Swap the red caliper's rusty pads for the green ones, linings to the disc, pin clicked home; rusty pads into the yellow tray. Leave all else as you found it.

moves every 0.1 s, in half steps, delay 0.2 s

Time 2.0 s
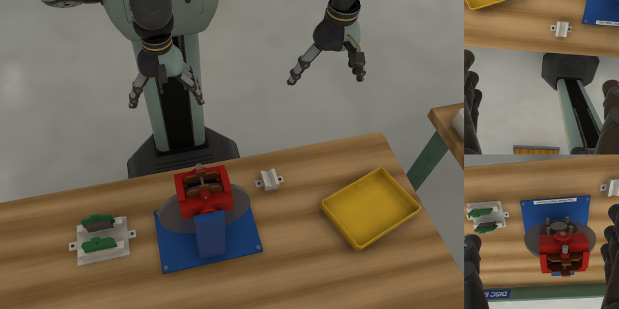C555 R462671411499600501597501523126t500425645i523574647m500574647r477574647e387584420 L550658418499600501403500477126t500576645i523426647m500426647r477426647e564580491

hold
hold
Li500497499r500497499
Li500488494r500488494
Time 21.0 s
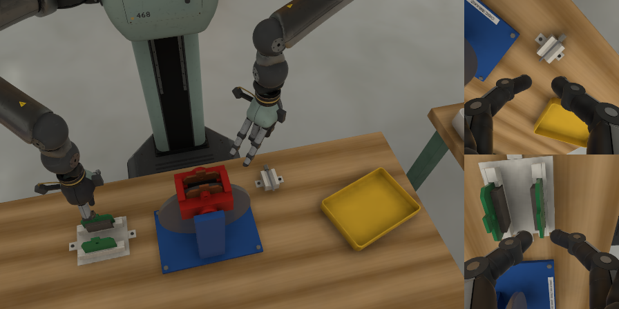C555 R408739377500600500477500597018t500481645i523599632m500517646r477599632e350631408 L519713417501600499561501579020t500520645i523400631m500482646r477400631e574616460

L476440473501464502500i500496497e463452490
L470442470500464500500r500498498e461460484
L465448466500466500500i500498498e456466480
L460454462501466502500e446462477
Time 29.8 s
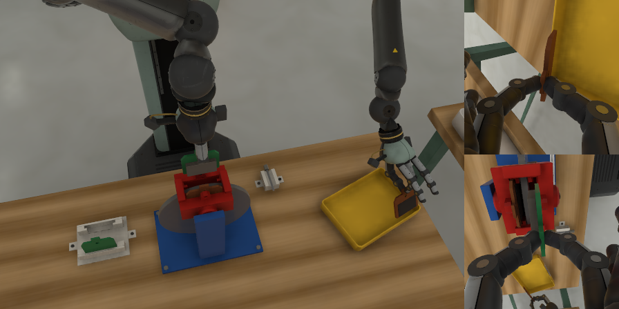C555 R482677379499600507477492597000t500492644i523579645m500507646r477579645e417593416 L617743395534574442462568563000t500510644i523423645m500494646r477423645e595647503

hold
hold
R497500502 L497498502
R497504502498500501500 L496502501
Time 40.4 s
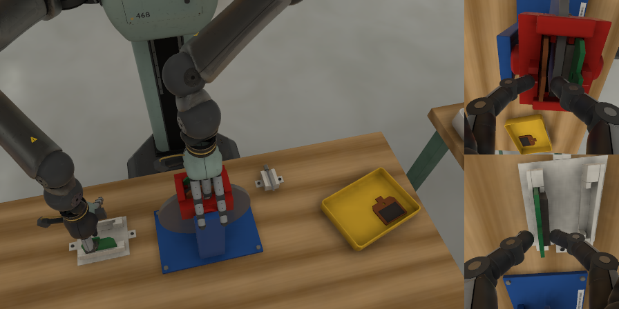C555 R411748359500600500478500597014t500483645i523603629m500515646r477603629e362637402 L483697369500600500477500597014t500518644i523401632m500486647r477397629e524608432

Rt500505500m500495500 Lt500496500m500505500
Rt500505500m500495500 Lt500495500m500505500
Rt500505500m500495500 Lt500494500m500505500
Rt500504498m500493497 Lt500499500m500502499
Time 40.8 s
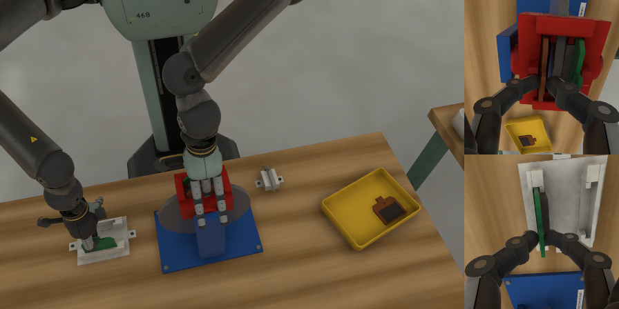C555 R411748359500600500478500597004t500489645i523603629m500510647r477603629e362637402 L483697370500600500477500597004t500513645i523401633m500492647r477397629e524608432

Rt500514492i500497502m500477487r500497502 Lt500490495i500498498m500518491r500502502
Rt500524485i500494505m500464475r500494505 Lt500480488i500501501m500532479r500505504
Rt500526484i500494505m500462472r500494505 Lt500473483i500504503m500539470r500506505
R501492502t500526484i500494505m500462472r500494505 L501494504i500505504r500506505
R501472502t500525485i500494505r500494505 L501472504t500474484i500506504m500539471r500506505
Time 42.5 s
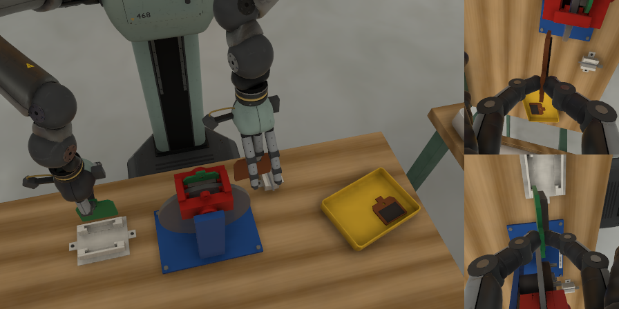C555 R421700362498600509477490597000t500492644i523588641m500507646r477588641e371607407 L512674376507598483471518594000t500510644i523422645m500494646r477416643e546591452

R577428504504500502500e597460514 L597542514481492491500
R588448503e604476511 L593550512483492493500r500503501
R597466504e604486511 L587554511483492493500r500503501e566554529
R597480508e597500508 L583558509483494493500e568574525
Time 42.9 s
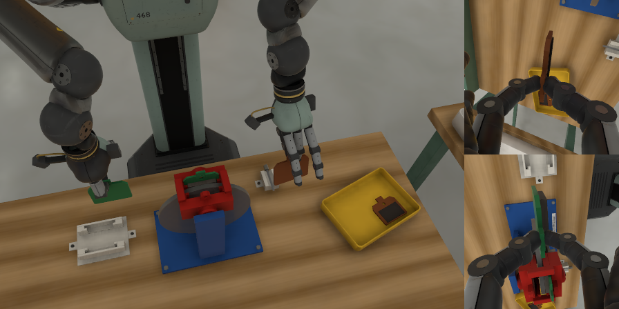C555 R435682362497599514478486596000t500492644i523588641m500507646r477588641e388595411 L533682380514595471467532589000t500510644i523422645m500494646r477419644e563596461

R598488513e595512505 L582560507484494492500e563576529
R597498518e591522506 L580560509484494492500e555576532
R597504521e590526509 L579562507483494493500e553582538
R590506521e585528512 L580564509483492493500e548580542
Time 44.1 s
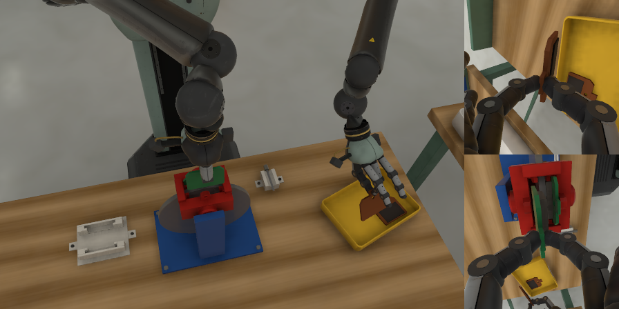C555 R484680370497599514477486596000t500492644i523588641m500507646r477588641e432599418 L588725383534576444463565566000t500509644i523422645m500494646r477422645e592639487

L500546500497500500500
L494522499
hold
hold
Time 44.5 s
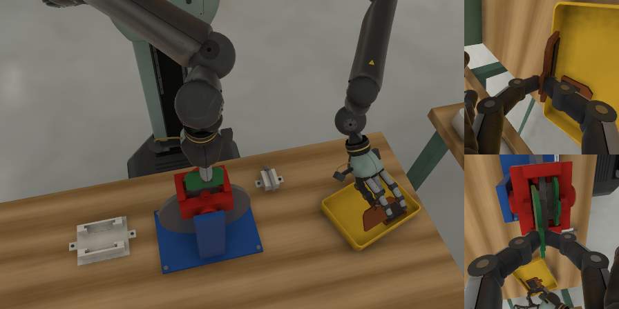C555 R484680369497599514477486596000t500492644i523588641m500507646r477588641e431599418 L593741383535573442463568563000t500509644i523422645m500494646r477422645e592646487

hold
hold
L498496501
R495498504 L496496501
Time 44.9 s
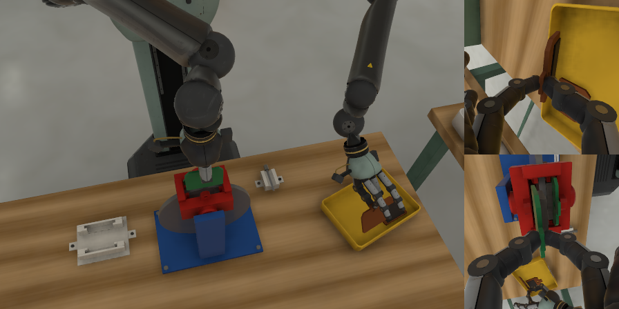C555 R484680370497599514477486596000t500492644i523588641m500507646r477588641e431599418 L592742383535573442463568563000t500509644i523422645m500494647r477422645e592647486

R491498504 L494496499t500476486m500541468
hold
hold
hold
hold
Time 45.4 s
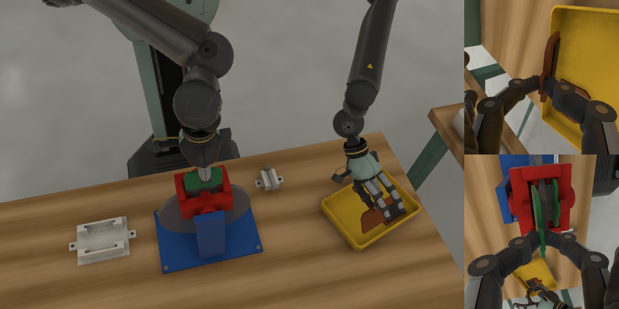C555 R483680370497599514477486596000t500492644i523588641m500507646r477588641e430599418 L592742382535573442463568563000t500509644i523422645m500494646r477422645e592647486

R498500504
R498504504 L497502502
R498506504498500501500 L497506502
R498506504 L497508502
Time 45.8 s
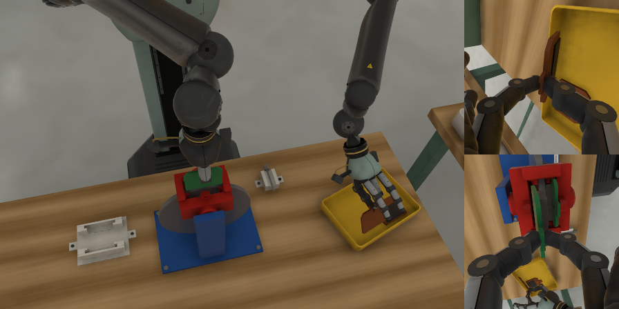C555 R483680370497599514477486596000t500492644i523588641m500507646r477588641e431599418 L592742382535573442463568563000t500509644i523422645m500494646r477422645e592647486

R497508507497500500500 L498506501
R496508505 L497506502499502498500
R494506502 L496506501
R497506502 L496508501
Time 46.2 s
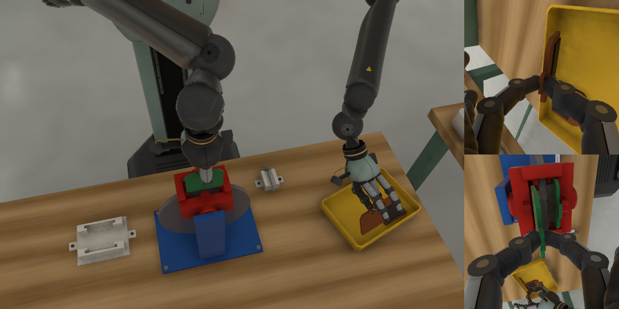C555 R484682370496599513477487597000t500492644i523588641m500507646r477588641e430600417 L592744382535573442463568563000t500509644i523422645m500494646r477422645e592648485

R497506502 L497508502
R497508502 L497506502
R495508504 L498506501
R495506504 L498506501
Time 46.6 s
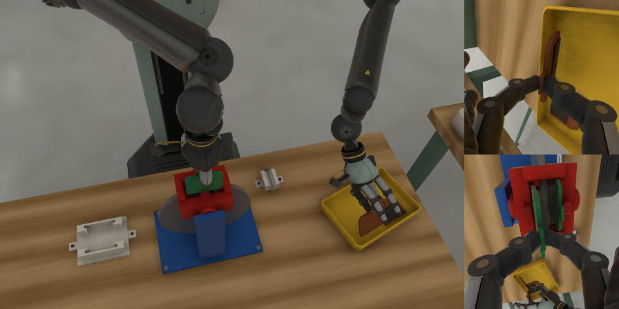C555 R484684370496599512477487597000t500492644i523588641m500507646r477588641e429601416 L592747382535573441464568563000t500509644i523422645m500494646r477422645e592649484

R495506504 L498508504
R497508502 L497508502
R497508502 L497508502
R497508502 L496506505
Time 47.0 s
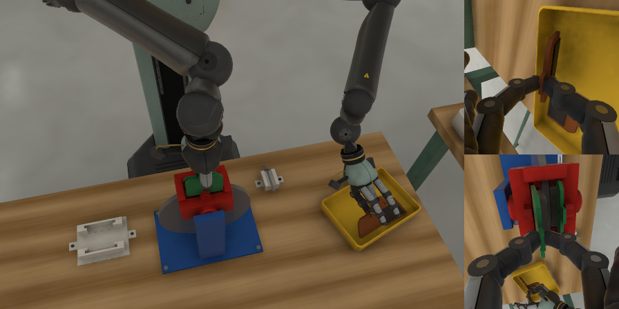C555 R484687370496599512477487597000t500492644i523588641m500507646r477588641e429602415 L592749382535573441464568563000t500509644i523422645m500494646r477422645e591650484

R495506504 L495506506
R498508504t500524486i500501499m500461471r500501499 L495504506t500477487m500541467
R500512503 L495504506
R500496503i500500499r500500499 L498496501
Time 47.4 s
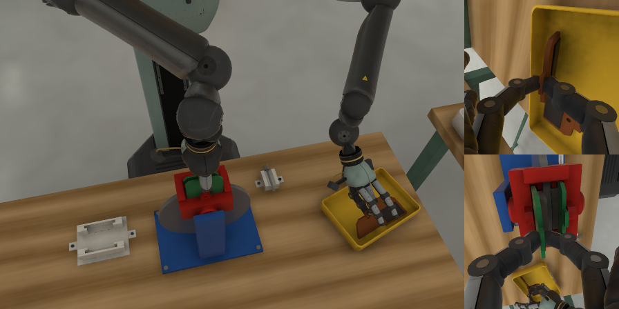C555 R483689370496599512478487597000t500492644i523588641m500508646r477588641e428603414 L591752383535573441464568563000t500509644i523422645m500494646r477422645e591651483

Ri500497502r500497502 L502496499
R500498503i500495503r500495503
hold
Ri500498501r500498501
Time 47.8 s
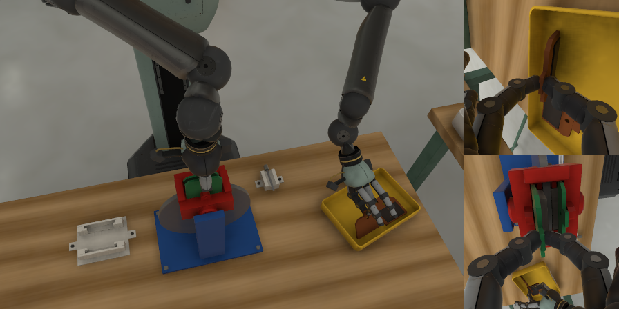C555 R484689370496599512477487597000t500492644i523587641m500507646r477587641e429603414 L591752383535573441464569563000t500509644i523422645m500494646r477422645e591651483

hold
Ri500499500r500499500
R496500505 L498500504
R496504505500500497500i500498501r500498501 L495502506498500501500
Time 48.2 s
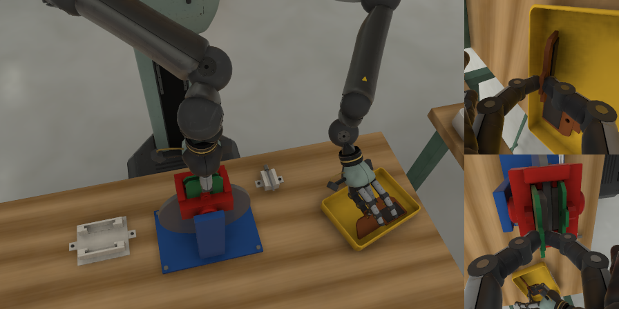C555 R484689370496599512477487597000t500492644i523583643m500507646r477583643e429603414 L591752383535573441464569563000t500509644i523422645m500494646r477422645e591651483

R492508503i500497501r500497501 L493504510
R492508503500502497500 L493506510
R497508502 L493506507
R497508502i500498501r500498501 L493506507501500502500
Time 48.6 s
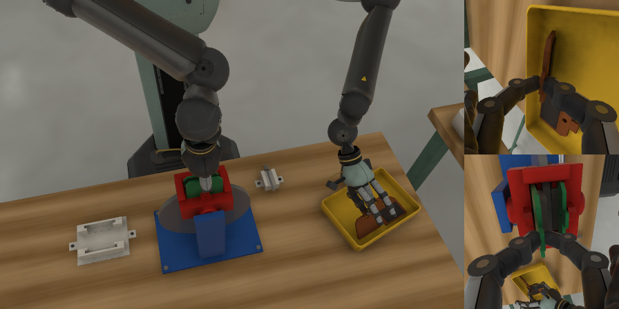C555 R483690370497599513477487597000t500492644i523581644m500507646r477581644e427603413 L591753384534573440463569563000t500509644i523422645m500494646r477422645e591652484

R497508502 L493506507
R497508502 L494506509
R497508502 L496508508
R497508502 L495508506
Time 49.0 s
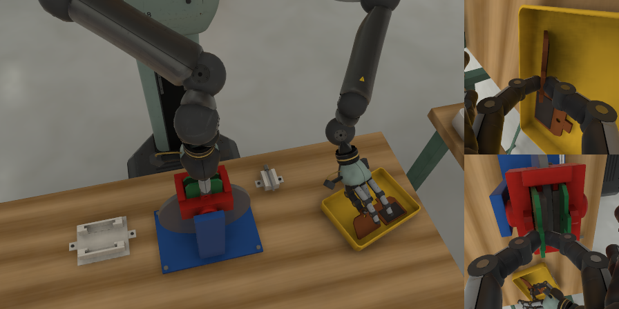C555 R483693370498599513478487597000t500492644i523578645m500507646r477578645e426604412 L590754385534573441463568563000t500510644i523422645m500494646r477422645e591652484

R497508502 L495506506
R497508502 L495506506t500475486m500539470
R497506502 L495506506
R497506502 L495506506
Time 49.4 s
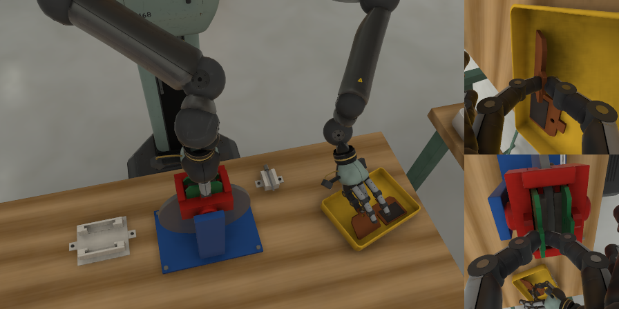C555 R483695370498599513478487597000t500492644i523578645m500507646r477578645e425606411 L589756387534573441463568563000t500511645i523422645m500495645r477422645e591653485

R497508502 L495504506
R497508502 Lt500473485
R497504502
R497500502 L498498501
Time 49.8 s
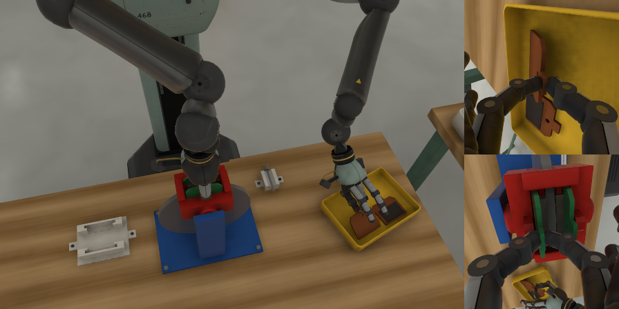C555 R483697370498599513478487597000t500492644i523578645m500507646r477578645e425607410 L588758388534573441463568563000t500512645i523422645m500495645r477422645e591654485

hold
hold
R497500502t500517491m500470481 L498500501t500480490m500529482
Rt500505498m500490496 Lt500494498m500509496
Rt500499500m500500501 Lt500501500m500500501
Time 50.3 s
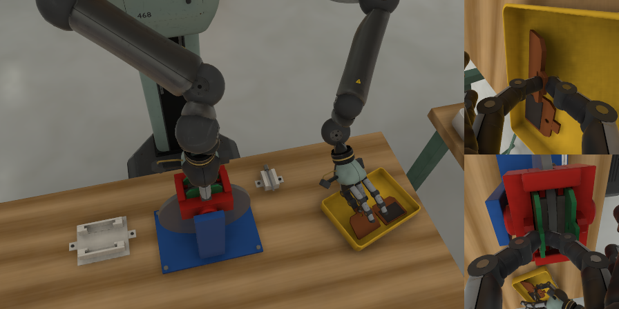C555 R483698370498599513478487597000t500492644i523578645m500507646r477578645e425607410 L588758388534573441463568563000t500512645i523422645m500495645r477422645e591654485

Rm500500499 Lm500499500
Rt500499500m500500499 Lt500500499
Rt500498500m500500499 Lm500499499
Rt500496500m500502499 Lt500502499i500498499m500496500r500498499
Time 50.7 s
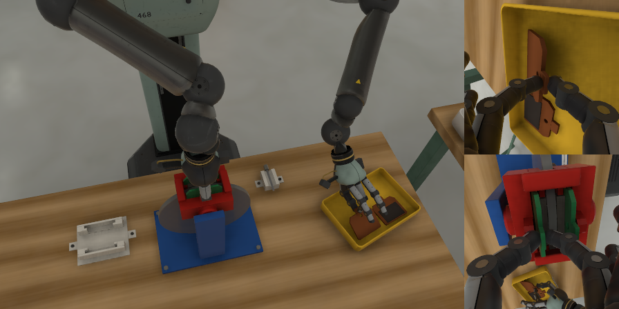C555 R483698370498599513478487597002t500491644i523578645m500510647r477578645e425608410 L588758388534573441463568563003t500515646i523422645m500494646r477422645e591654485

Rt500490501i500509495m500506499r500509495 Lt500506499i500490495m500490500r500490495
Rt500489501i500515491m500507499r500515491 Lt500509499i500483491m500488501r500486492
Rt500488502i500517490m500505501r500517490 Lt500508499i500485491m500491501r500486492
Rt500489502i500516490m500502501r500516490 Li500487491r500488492
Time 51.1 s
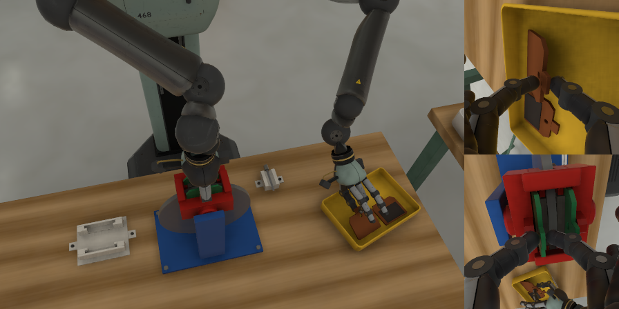C555 R483698370498599513478487597009t500487643i523582643m500514646r477582643e425608410 L588758388534573441463568563013t500519645i523417642m500488645r477417642e591654485

Rt500491502i500511492r500511492 Lt500503499i500491493r500490493
R497494502t500497501r500506495 L497494502t500501499i500493494r500492494
R497470502t500502500i500504497r500503497 L491480514t500499499
R491448504t500504500 L486460525502502499500t500498500i500498498r500497498e510494535
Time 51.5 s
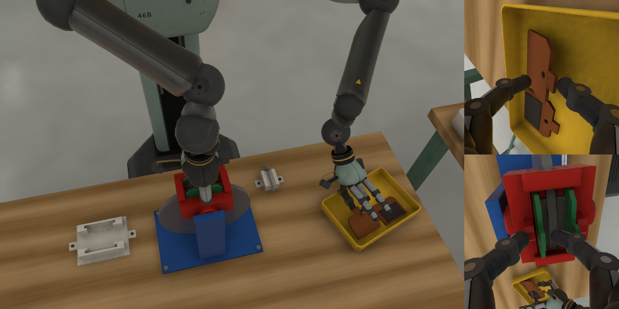C555 R483698370498599513478487597023t500477645i523600632m500517647r477600632e425608410 L588758388534573441463568563027t500526645i523400632m500482646r477402633e591654485

R470434507497500500500t500504500r500504497 L488436524503508498500t500497500e513484545
R443436507 L490418520508514497500t500496501
R415460505496500498500i500501499 L485406516509522496500t500496501
R399484504494500499500r500501499 L479410515513526493500r500498498
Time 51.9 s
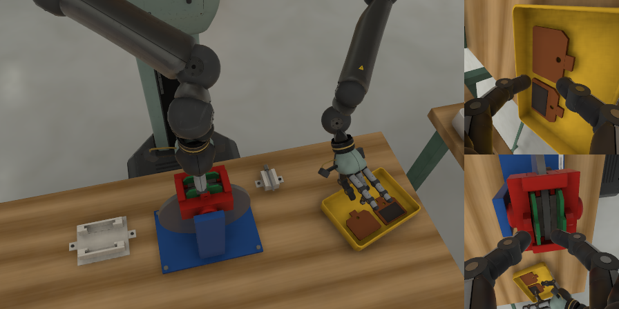C555 R479687370498599511478489597019t500480645i523601630m500517647r477601631e422602412 L586748392532574441466567566025t500524644i523398629m500481646r477399630e593652492

R392494504494500499500 L470432520515530494500
R392494504494500499500i500502498 L462460525515534494500
R393494506494500499500 L458484531515534494500
R395492505494500499500e411486517 L453498531515532494500
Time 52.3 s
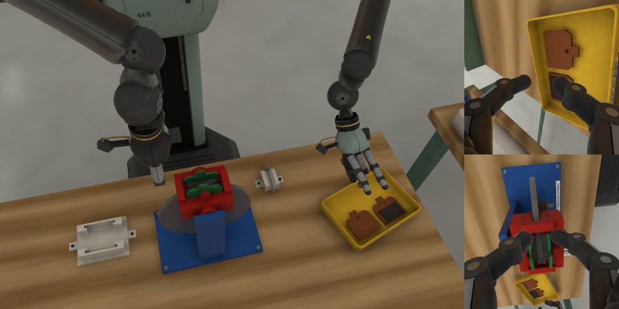C555 R457683370499600507478493597018t500481645i523601631m500517647r477603629e400594411 L581732396523578442484562577022t500521645i523398629m500481646r477399631e595646501

R395494505496500501500 L451506531517534493500
R396494504496500501500 L449510532517534493500
R409494504496500501500 L448510530515534494500
R424494504496500501500 L449510532515534494500e501490484
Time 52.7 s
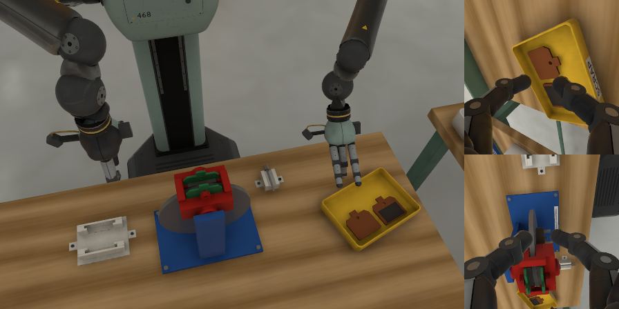C555 R434682370500600503478497597018t500481645i523601631m500517647r477603629e378592415 L571732403513584447509552585022t500521645i523398629m500481646r477399631e595645504

R448496503497500500500 L451510531515532494500
R465498503 L452510530515532494500
R481498501 L451512531517534493500
L451512531515534494500
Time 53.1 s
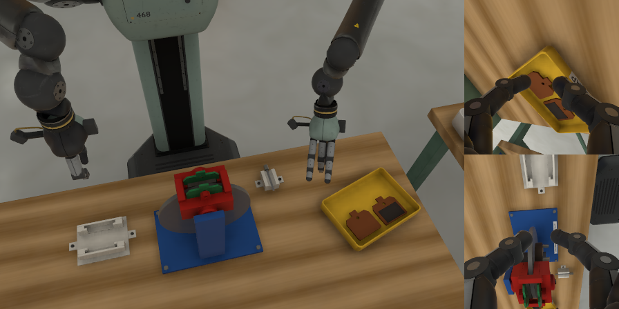C555 R420681371500600500478500597018t500481645i523601631m500517647r477603629e364592419 L559735410504589455533541585022t500521645i523398629m500481646r477399631e595644502

L449512532515532494500
L449510532515532494500
L448510530515534494500
L448510530517534493500
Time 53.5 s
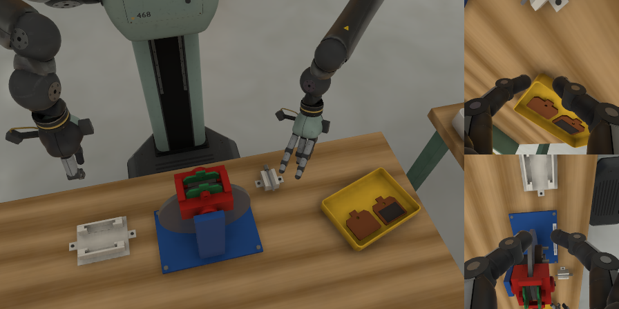C555 R418681370500600500478500597018t500481645i523601631m500517647r477603629e362592420 L549738417499594465556529578022t500521645i523398629m500481646r477399631e594643496

L448510530517532493500
L448512530515532494500e483492443
L451514531515534494500e480492438
L452514530515534494500e476492436
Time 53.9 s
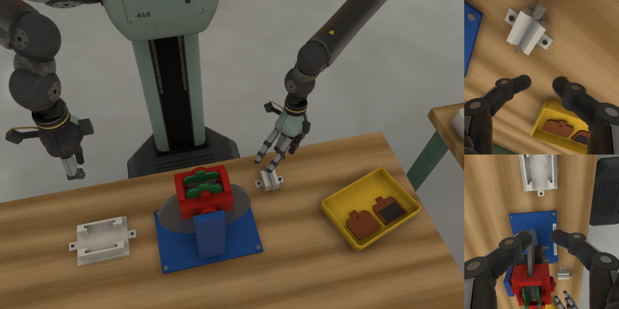C555 R418681370500600500478500597018t500481645i523601631m500517647r477603629e362592420 L537740424496597478575518563022t500521645i523398629m500481646r477399631e592642486

L454520528515534494500
L460528524515532494500
L472540516515532494500
L484548509514528495500
